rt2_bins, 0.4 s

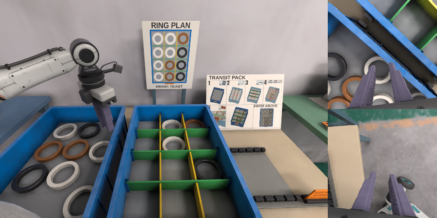R 370 -430 954, 0 0 -100, -96 -29 0, 28. L 407 412 929, 1 1 -100, -18 -98 -1, 28. Base. Camera 148 41 1291, 72 38 -58, 47 -89 0

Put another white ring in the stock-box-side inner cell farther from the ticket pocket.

0 128 128 128 128 128 128 199 102 147 93 127 128 128 199 128 128 128
